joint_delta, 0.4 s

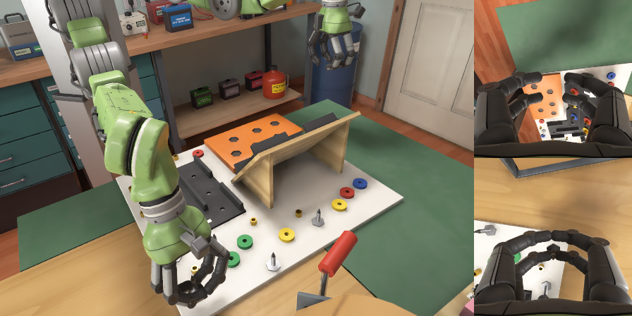R joints 45 -9 60 44 157 92 -132, 459 -544 65, 27 -16 -95, -51 -86 0, 0, tips 18 -8 130, 18 4 130, -18 10 131, -18 -9 131. L joints -14 20 44 51 115 154 -100, 585 69 204, 1 0 -100, 65 -76 0, 30, tips 18 23 131, 18 -23 131, -18 -23 131, -18 23 131. Torso joints 811. Base. Camera 636 -791 529, -29 76 -59, 95 31 -7

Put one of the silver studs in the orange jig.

R407389616592404622579500t500501499i500497499m500496498r500504498 L500500500500500500500499t500500500i500500500m500500500r500500500 B500500500
